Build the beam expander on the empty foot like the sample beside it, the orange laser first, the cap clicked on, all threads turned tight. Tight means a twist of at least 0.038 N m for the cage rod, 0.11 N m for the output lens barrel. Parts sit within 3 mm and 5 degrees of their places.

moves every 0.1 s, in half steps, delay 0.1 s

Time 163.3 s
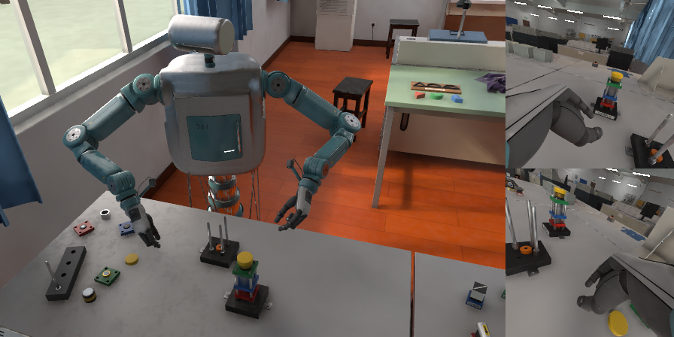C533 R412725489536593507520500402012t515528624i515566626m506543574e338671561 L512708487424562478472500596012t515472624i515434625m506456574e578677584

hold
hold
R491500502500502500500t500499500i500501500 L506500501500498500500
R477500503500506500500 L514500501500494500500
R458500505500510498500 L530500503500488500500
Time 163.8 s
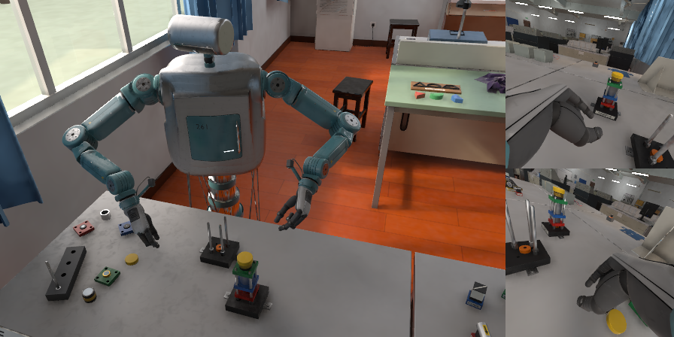C533 R410725489536593507518500402012t515528624i515566626m506543574e337670562 L513708487425562477471500596012t515472624i515434625m506456574e578677585

R437500506500514498500 L544500506500484500500
R416500508499520496500 L560500507500478500500
R400502506499524496500 L574500506500472500500
R391502500499526496500 L585500507500468500500
R389500492498528498500 L590500508500466500500
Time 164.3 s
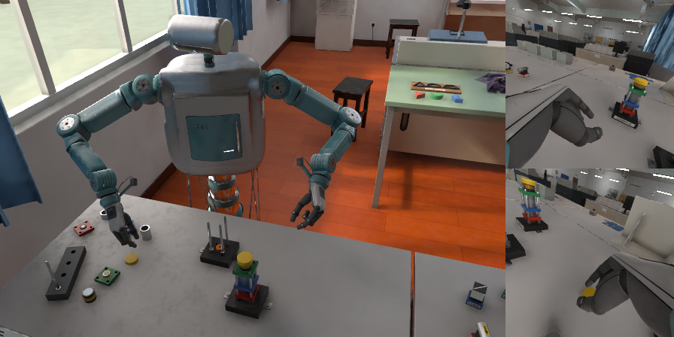C533 R387725490540592499499499400013t515527624i515567626m506543574e328663573 L530708488432562461451500587012t515472624i515434625m506456574e581675594

R391502484498530498500 L588502507500466500500
R393502474499530496500 L580502508500468500500
R398502461499530496500 L566502507500474500500
R403500450497530497500 L551500503500480500500
R412500437497530497500 L534500502500486500500
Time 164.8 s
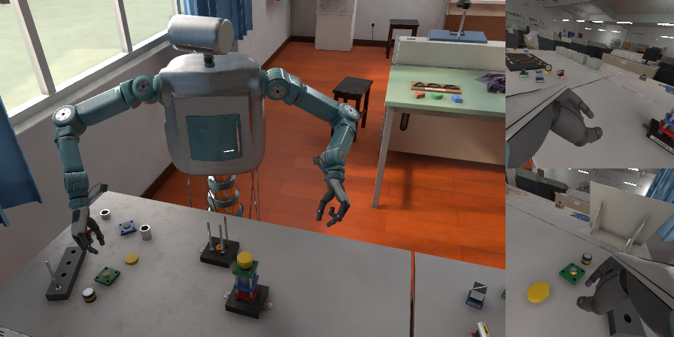C533 R360726482541590486472498404013t515527624i515567626m506543574e325659577 L550708489443562445430500572012t515472624i515434625m506456574e580677603

R415502430497530497500e516514465 L520500500500492500500
R422502425498528498500 L508502500500496500500
R431500423498526500500
R444502430498522500500 L500500500
R458502441496518499500
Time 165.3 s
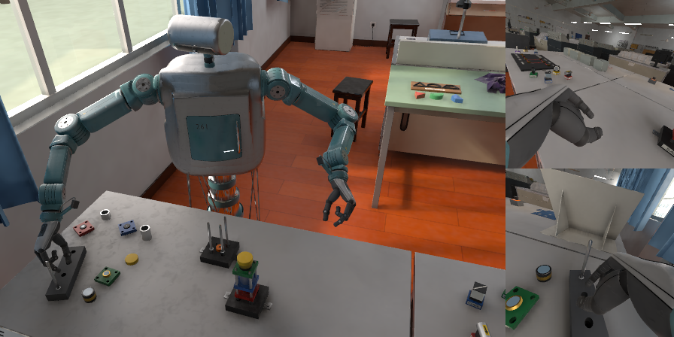C533 R340726462539589475450497413013t515527624i515567626m506543574e332664566 L553708489445561443428500569012t515472624i515434625m506456574e580678604

R472500461498514500500
R485500476
R492500488500504502500
hold
R498500498
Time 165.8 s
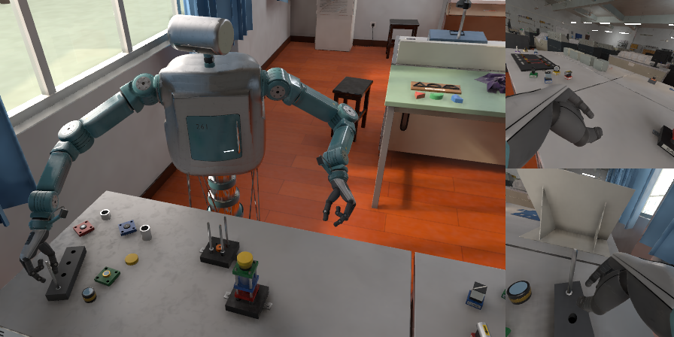C533 R336726456537588472444497417013t515527624i515567626m506543574e335666560 L553708489445561443428500569012t515472624i515434625m506456574e580678604

hold
hold
hold
R507504495t500501500i500498500
R515506489t501505499i501494499m500500499
R520506486t500502500i500497500m499500500
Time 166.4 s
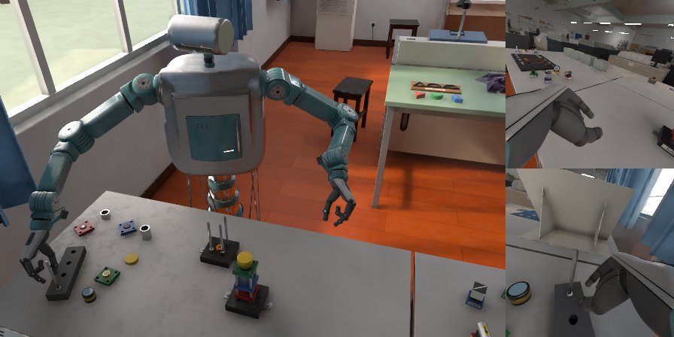C533 R337727455537588471444497417011t515528624i515565626m506543574e337667559 L553708489445561443428500569012t515472624i515434625m506456574e580678604

R521506486498500500500t500501500m499500500
R521504486t500504499i500496499m500500499
R517502489t500502500i500498500m501500500
R512500490t500503500i500496499
R512502492t500499501i500501501m500500501
